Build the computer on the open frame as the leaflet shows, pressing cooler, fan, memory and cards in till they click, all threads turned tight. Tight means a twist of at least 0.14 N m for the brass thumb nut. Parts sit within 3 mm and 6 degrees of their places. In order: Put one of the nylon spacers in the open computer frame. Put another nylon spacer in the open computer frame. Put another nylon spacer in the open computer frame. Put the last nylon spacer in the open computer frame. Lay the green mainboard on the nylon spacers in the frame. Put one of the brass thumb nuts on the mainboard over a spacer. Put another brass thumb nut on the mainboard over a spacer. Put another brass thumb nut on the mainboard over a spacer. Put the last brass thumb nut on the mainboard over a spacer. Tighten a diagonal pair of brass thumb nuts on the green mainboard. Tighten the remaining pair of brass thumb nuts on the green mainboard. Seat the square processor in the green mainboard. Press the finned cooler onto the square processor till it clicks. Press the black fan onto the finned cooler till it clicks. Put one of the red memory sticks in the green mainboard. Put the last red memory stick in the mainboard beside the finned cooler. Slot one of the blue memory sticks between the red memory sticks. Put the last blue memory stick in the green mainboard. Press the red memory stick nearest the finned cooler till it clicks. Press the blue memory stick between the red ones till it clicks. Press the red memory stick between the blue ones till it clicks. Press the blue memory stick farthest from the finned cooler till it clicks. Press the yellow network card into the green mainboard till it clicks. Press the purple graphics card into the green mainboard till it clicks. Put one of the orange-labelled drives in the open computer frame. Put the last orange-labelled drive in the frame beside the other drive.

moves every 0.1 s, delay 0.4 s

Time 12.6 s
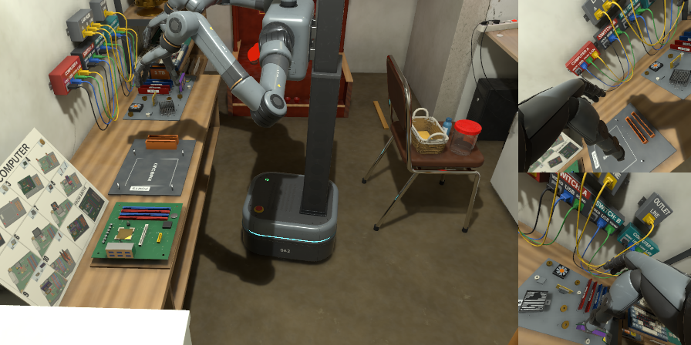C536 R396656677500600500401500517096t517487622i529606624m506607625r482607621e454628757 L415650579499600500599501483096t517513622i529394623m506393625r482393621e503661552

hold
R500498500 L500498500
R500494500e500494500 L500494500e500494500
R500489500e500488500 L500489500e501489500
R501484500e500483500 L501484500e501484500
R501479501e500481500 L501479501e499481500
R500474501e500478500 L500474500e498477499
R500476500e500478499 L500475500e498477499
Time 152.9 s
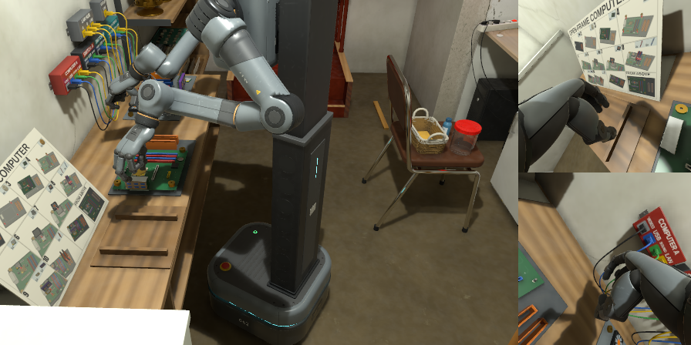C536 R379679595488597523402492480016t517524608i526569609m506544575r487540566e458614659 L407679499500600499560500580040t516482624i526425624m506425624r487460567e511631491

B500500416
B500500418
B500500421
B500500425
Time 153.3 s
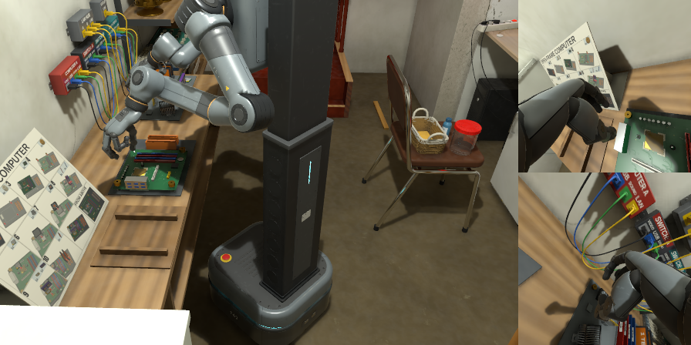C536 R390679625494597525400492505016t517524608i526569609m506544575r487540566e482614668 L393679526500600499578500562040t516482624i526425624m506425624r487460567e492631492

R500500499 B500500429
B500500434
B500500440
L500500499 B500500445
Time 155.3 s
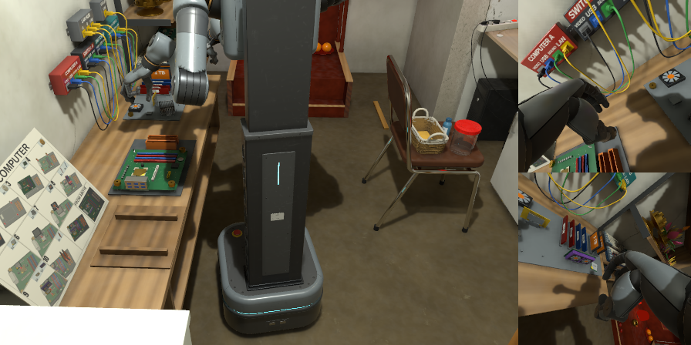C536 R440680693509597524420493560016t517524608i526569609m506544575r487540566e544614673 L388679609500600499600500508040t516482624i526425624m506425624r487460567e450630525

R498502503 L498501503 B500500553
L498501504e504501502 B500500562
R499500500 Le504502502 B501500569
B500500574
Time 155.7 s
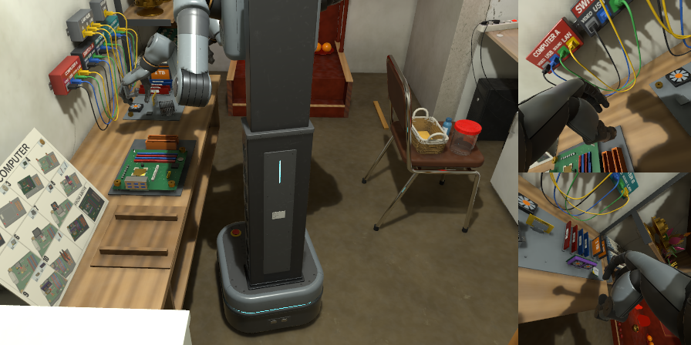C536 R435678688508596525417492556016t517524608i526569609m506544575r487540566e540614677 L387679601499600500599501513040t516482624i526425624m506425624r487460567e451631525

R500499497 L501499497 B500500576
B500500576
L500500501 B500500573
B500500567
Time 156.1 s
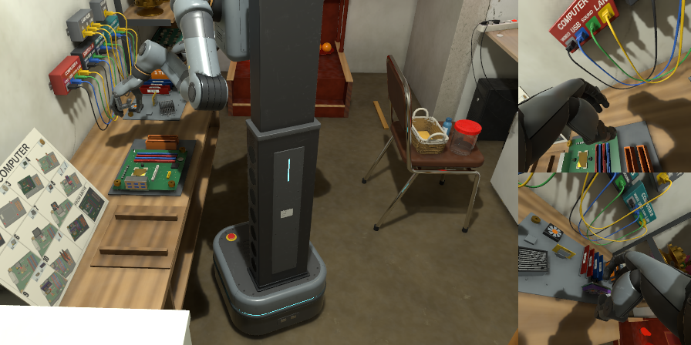C536 R414679674503597526408492539016t517524608i526569609m506544575r487540566e522614682 L384679580500600499595500531040t516482624i526425624m506425624r487460567e463631517

B500500560
B500500549
B500500537
R501500501 L500500501 B500500523
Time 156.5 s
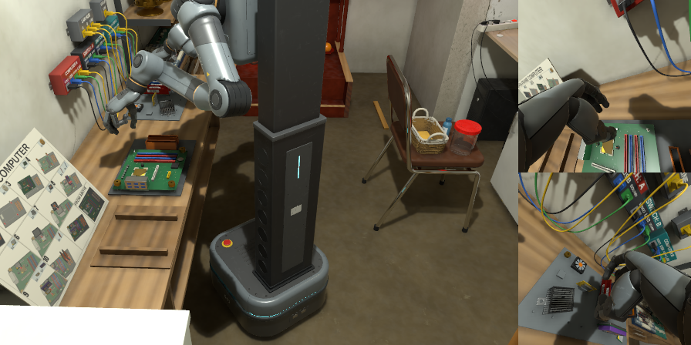C536 R396679652497597526402492518016t517524608i526569609m506544575r487540566e499615683 L387679553500600500586500551040t516482624i526425624m506425624r487460567e478630510

R501500502 L500500502 B500500510
R501500503 L500500502e496499496
hold
hold
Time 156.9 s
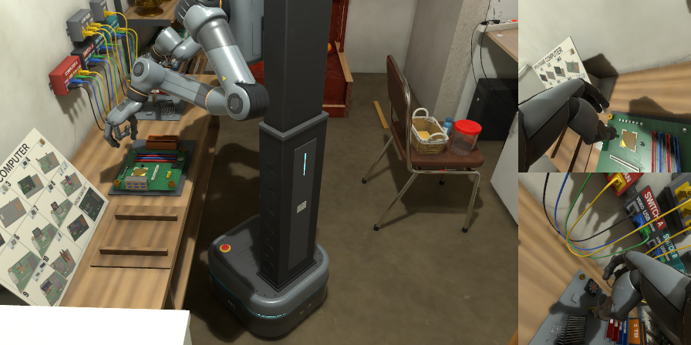C536 R387679636494596526400492505016t517524608i526569609m506544575r487540566e483615681 L392679537500600500578500563040t516482624i526425624m506425624r487460567e489630506

hold
hold
Lt500503500i500496501m500503499
Lt500512501i501486502m500516490
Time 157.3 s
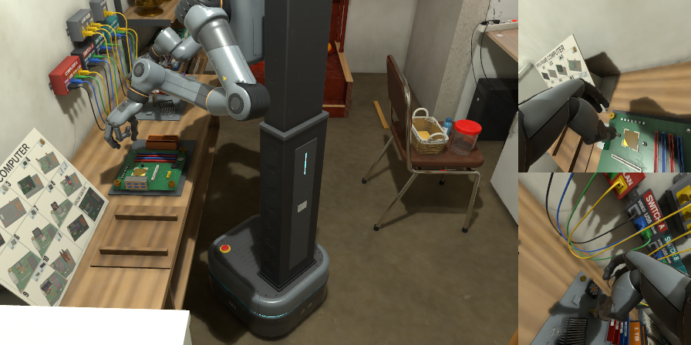C536 R387679636494597525400492504016t517524608i526569609m506544575r487540566e482614681 L392679537500600500577501563040t516482624i526425624m506425624r487460567e489630505

Lt500522500i502478501m500528471
Lt500526498i502476498m500525460
Lt501520497i502483497m500513465
Lm500503484
Lm500502493
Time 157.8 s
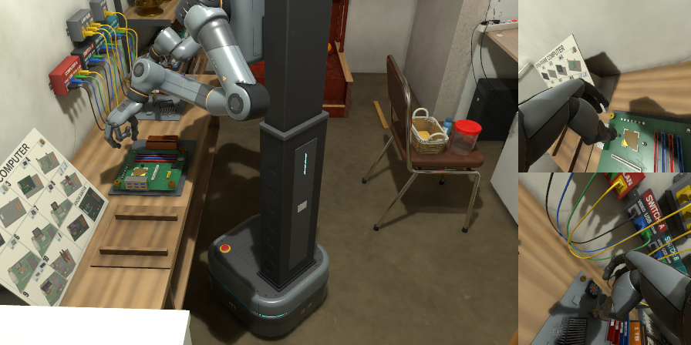C536 R387679636494597525400492504016t517524608i526569609m506544575r487540566e482615681 L392679537500600500577500563043t516485624i527420626m506431621r487460567e489630505

Lm500500496
Lt500501500
hold
hold
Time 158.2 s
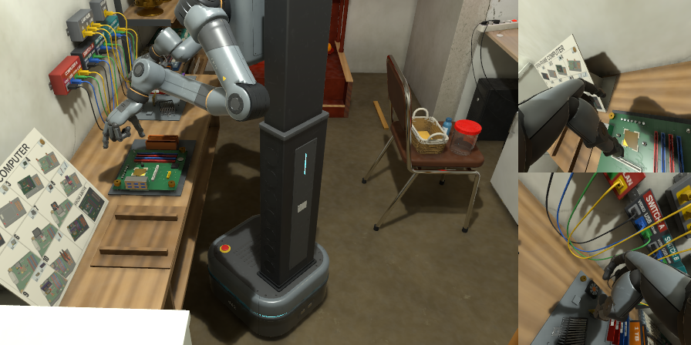C536 R387679636494597525400492504016t517524608i526569609m506544575r487540566e482615681 L392679537500600500577500563069t517511622i529395624m506456579r487460567e489630505

hold
R503500502 L498495500500500501500e519520540
R506500505 L499493500e530530569
R508500507499500500500 L502496501e519518550
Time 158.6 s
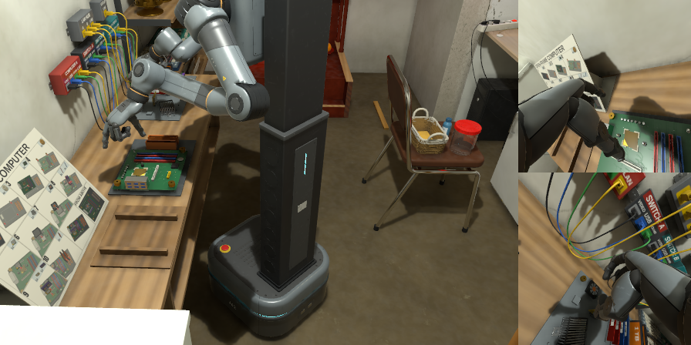C536 R387679636494597525400492504016t517524608i526569609m506544575r487540566e482615681 L392679537500600500577500563072t517513622i529395623m506456575r487460567e489630505

R506500506 L502498501499500500500e506504517
hold
hold
hold
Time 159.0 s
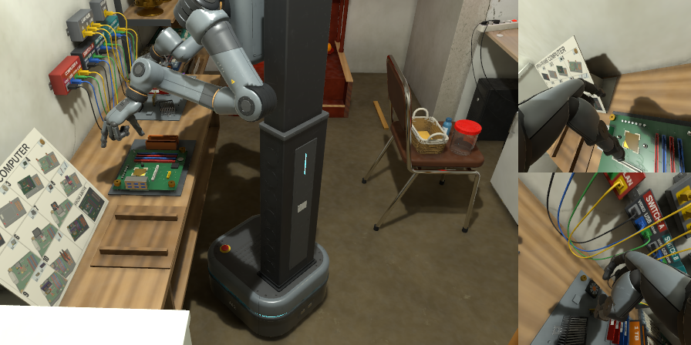C536 R388679636494596525400492504016t517524608i526569609m506544575r487540566e483615682 L391678536499600500577500563071t517513622i529395623m506456575r487460567e496637520

hold
hold
hold
R500499500
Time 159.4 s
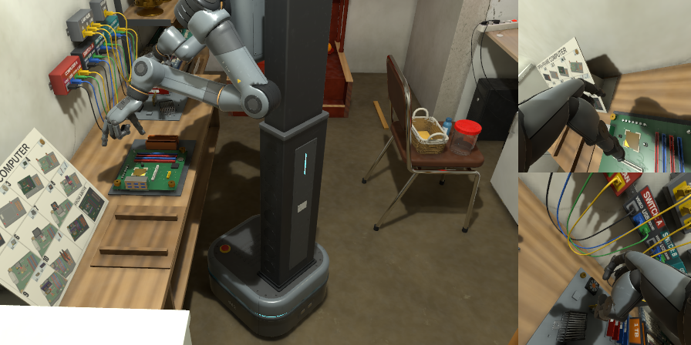C536 R389679638494597525400492504016t517524608i526569609m506544575r487540566e484614683 L392677537499600499577501563071t517513622i529395623m506456575r487460567e497638524

R500499500
hold
hold
R505500504499500500500 L499501507501499500500t500497501i499508502e495501494
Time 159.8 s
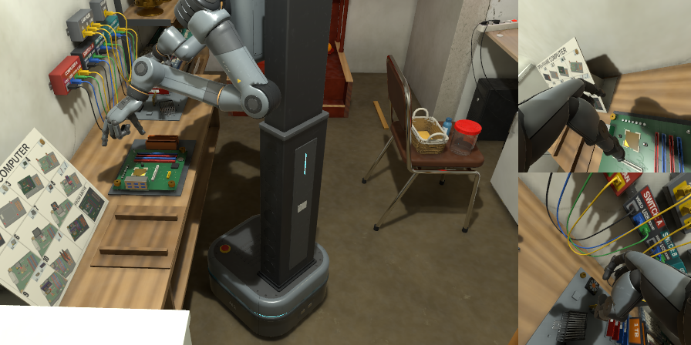C536 R389679638494597525400492504016t517524608i526569609m506544575r487540566e484614683 L392677537499600499577501563071t517513622i529395623m506456575r487460567e497638524

R511500509 L497503515502498501500t500492502i499513502e488503488
R521500516498500499500 L494507527503496502500t500489502i499516501e478507483
R529501523496500499500 L492509538504494503500t500490501i499511500e468512482
R536501528495500499500 L490510546505494505500t499489500i499510500e460516487
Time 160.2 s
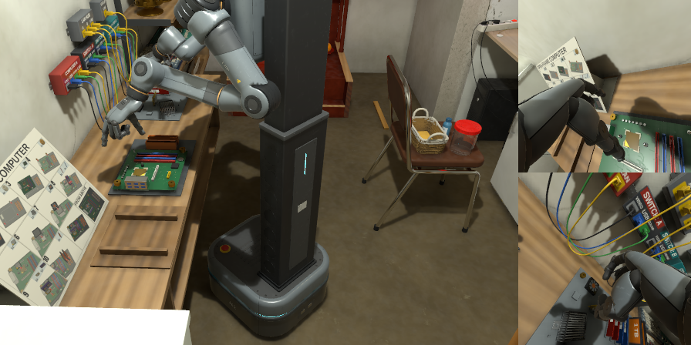C536 R389679638494597525400492504016t517524608i526569609m506544575r487540566e484614683 L392677537499600499577501563071t517513622i529395623m506456575r487460567e497638524

R540500531495500498500 L489512550506493505500t500490500i499511500e456518494
R541500532496500498500 L489512551506493505500t500490500i499511500e454519502
R541500532496500498500 L489512551506493505500t500490500i499511500e460521515
R541500531495500498500 L489512550506493504500t500491500i499511500e466521525
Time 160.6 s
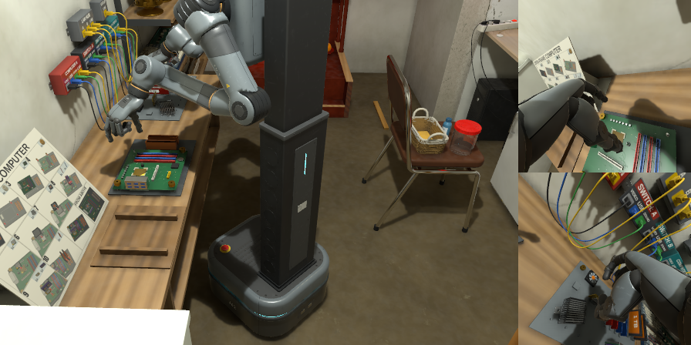C536 R397679644494597521400493504016t517524608i526569609m506544575r487540566e493613690 L389680548496600503574500568052t517502624i527411625m506456575r487460567e488641518

R541500532495500499500 L489512551506492504500t500492500i500506500e469519530
R541500532495500499500 L489512552506493505500t500492500i500504500e468516530
R541501532495500498500 L489512552506493505500t500491500e469513531
R540500532495500498500 L488512551506493505500t500497499i499507498e475511536
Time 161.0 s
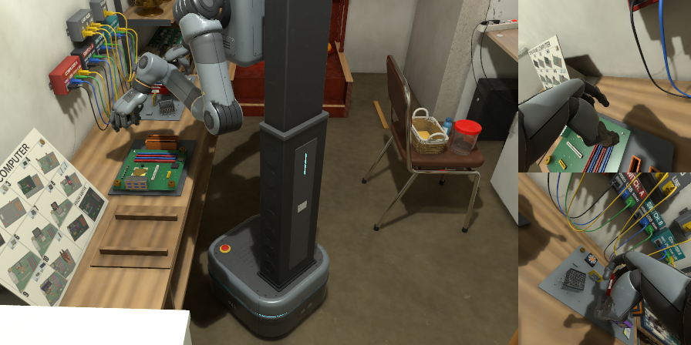C536 R415679657496599515400495504016t517524608i526569609m506544575r487540566e513609700 L384685569487599510566501575034t517490624i526424625m506456575r487460567e470649519

R539500531495500499500 L488512550506493505500t501484496i498518494m500500497r500500498e482510541
R538500529496500499500 L489512551506493505500t500499500i500500499m500501500r500499500e485507543
R533500525497500499500 L490512551506493505500t501490498i500505499m500501499r500500499e486504543
R524500518497500499500 L489512551506493505500t499504501i501489503m500500501r500500501e486500544
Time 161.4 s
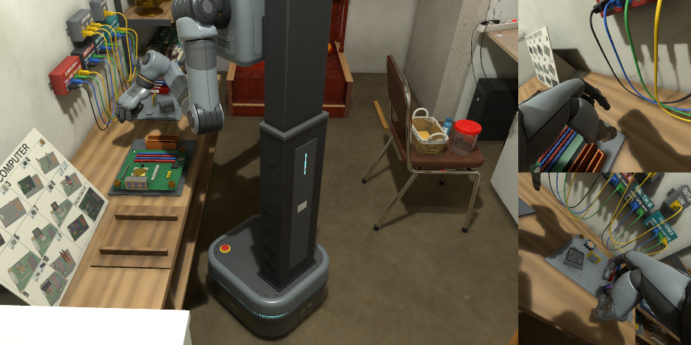C536 R433679671497600508400497504016t517524608i526569609m506544575r487540566e534600704 L379690592479596517557498582020t517480624i525431625m506456575r487460567e456657532

R514500512498500499500 L489512550506493505500e486498543
R505500506 L489511547506493505500e486495541
L490511542505494504500
R500500500 L493508530504496503500
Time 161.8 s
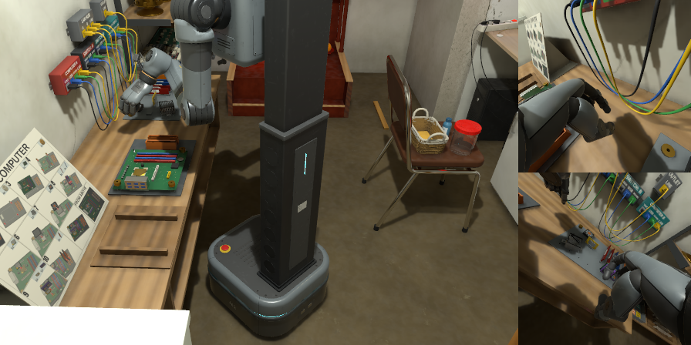C536 R449679683498600502400498504016t517524608i526569609m506544575r487540566e551590703 L374695614469593522548495588008t517472623i525439623m506457574r487459566e448660550

L496504519503498502500
L499501508
hold
L500500500
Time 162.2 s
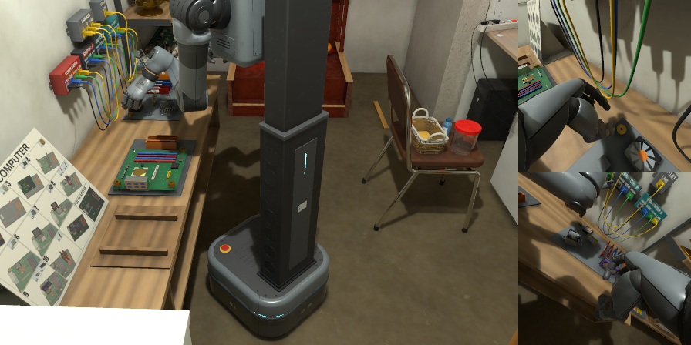C536 R452679686499600500400499504016t517524608i526569609m506544575r487540566e554587702 L368700635460588525539491592014t517475623i525432625m506456574r487460567e442658569

hold
hold
hold
hold
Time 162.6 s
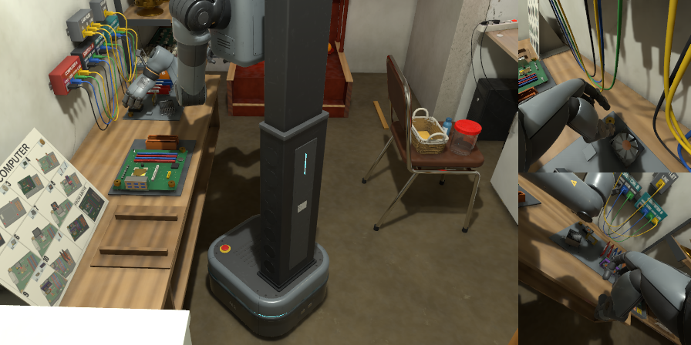C536 R452679686499600500400499504016t517524608i526569609m506544575r487540566e554587702 L367701640458587527537490592014t517475623i525432625m506456574r487460567e441656573

hold
R500500498
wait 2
R500500500
hold
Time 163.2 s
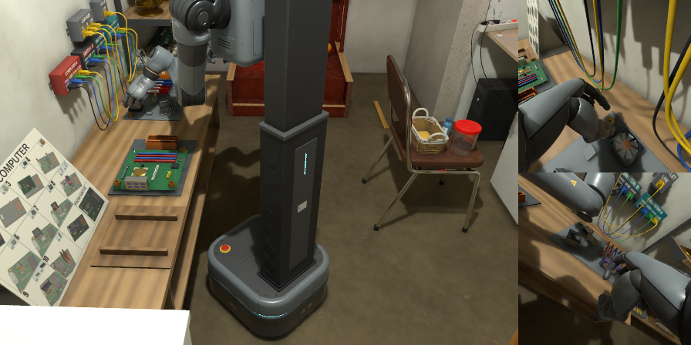C536 R452679686499600500400499504016t517524608i526569609m506544575r487540566e554587702 L367701640458587527538490592014t517475623i525432625m506456574r487460567e441656573

L500501500
L499504500499499500500
L498509500
L498514501499499500500
L499517500
L499514500
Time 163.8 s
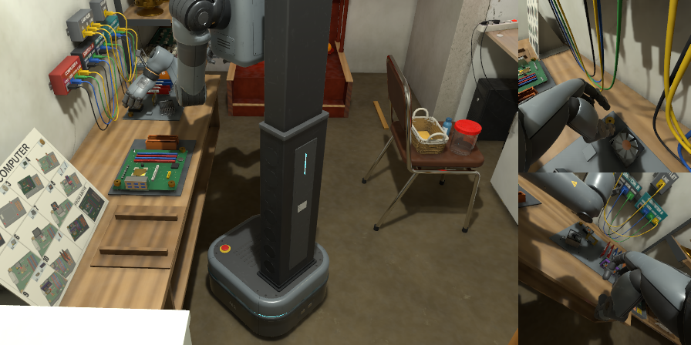C536 R452679686499600500400499504016t517524608i526569609m506544575r487540566e554588702 L367702640458587526537490592014t517475623i525432625m506456574r487460567e441656573

L500510500
hold
hold
L500500500
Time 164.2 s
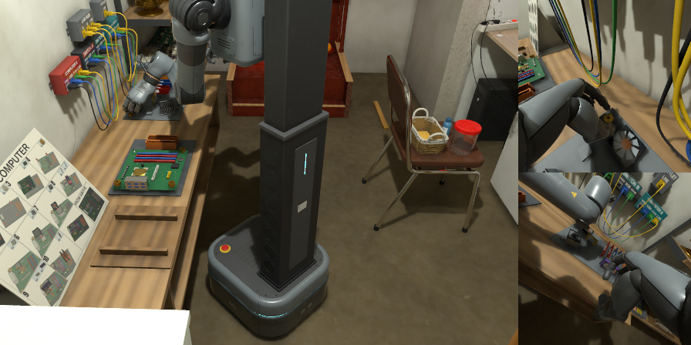C536 R452679686499600500400499504016t517524608i526569609m506544575r487540566e554588702 L366708640458587525536491593014t517475623i525432625m506456574r487460567e440656575

Lt500496500i500504500
hold
Lt500496500i500504500
Lt500497500i500504500
Lt500497500i500504500
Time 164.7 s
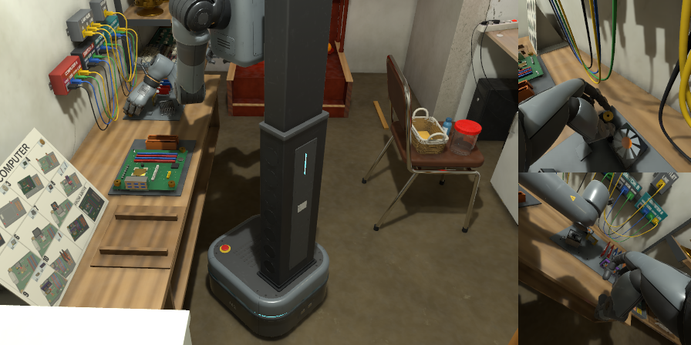C536 R452679686499600500400499504016t517524608i526569609m506544575r487540566e554588702 L366710640458587525536491593014t517475623i525432625m506456574r487460567e440656575

Li500505500
Lt500497500i500505500
Lt500497500i500505500
Lt500497501i500505500
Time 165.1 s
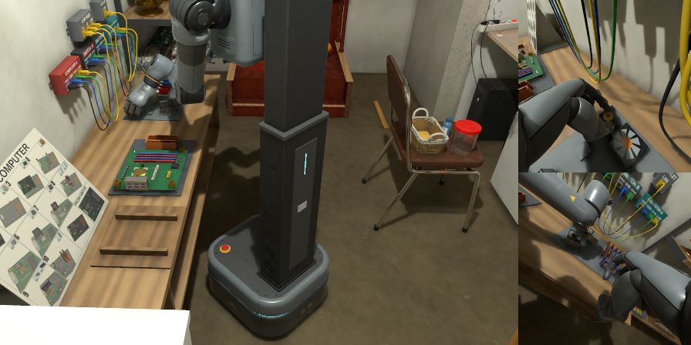C536 R452679686499600500400499504016t517524608i526569609m506544575r487540566e554588702 L366710640458587525536491593008t517471623i525436625m506456574r487460567e440656575

Lt500497501i500505500
Lt500496500i500506500
Lt500497499i500503499
Lt500496498i499504497m500500498r500500498
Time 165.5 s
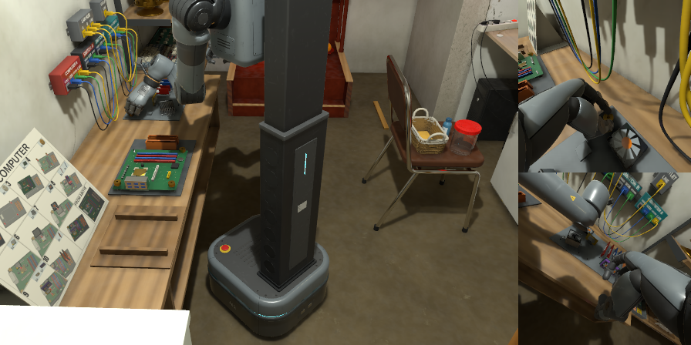C536 R452679686499600500400499504016t517524608i526569609m506544575r487540566e554588702 L366710640458587525536491593002t517467623i524442625m506456574r487460567e440656575

Lm500500497r500500497
Li500502498m500500497
Li500502499m500500497r500500497
hold
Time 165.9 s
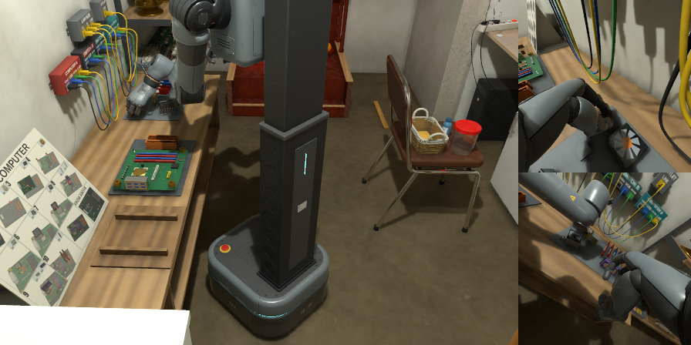C536 R452679686499600500400499504016t517524608i526569609m506544575r487540566e554588702 L366709640458587525536491593000t517464624i524446626m506456574r487460567e440656575

Lm500500498r500499498
hold
L500499499t500499500i500501500
L499496498t500504500i500495500m500500502r500501502
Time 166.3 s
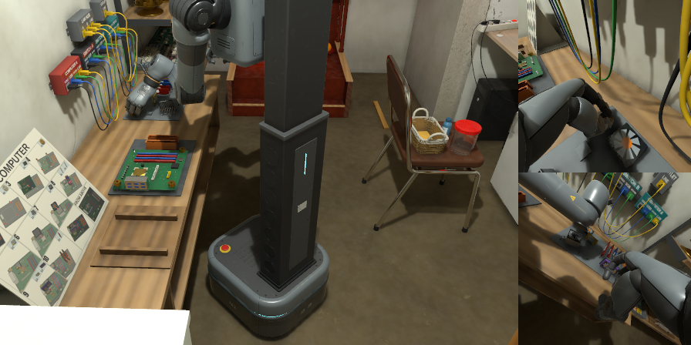C536 R452679686499600500400499504016t517524608i526569609m506544575r487540566e554588702 L366709640458587525536491593000t517464623i524447624m506456571r487460563e440656575

L498494498501501501500t500510501i501487501m500500505r500501504
L499494498t500512501i501485501m500500505r500501505
L500495498
Lt500504500
